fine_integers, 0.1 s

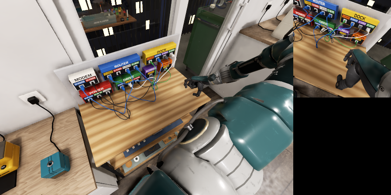R 249 -577 127, 10 36 -93, 96 -27 0, 33, tips 15 14 109, 15 80 110, 6 43 74, -10 40 66, -21 39 59. Base. Head -46 52. Camera 103 -61 671, 43 -44 -79, -72 -70 0
24947,-57702,12680,-22939,-17432,-4397,3323,1494,1374,10916,1524,8048,11011,598,4346,7431,-972,3993,6627,-2139,3929,5927,0,0,0,-7998,9003

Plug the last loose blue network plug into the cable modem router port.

done
